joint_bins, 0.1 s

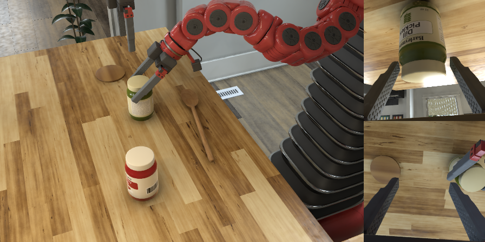R joints 4 34 -10 0 4 -34 18, 713 -44 176, 0 0 -100, 0 100 0, 80. L joints -30 9 28 24 42 -27 20, 728 63 90, 67 -14 -73, 21 98 0, 80. Torso joints 806. Camera 927 919 703, -28 -72 -64, -93 36 -1

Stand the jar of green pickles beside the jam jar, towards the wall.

128 128 128 128 128 128 128 255 127 128 128 127 127 129 128 255 128
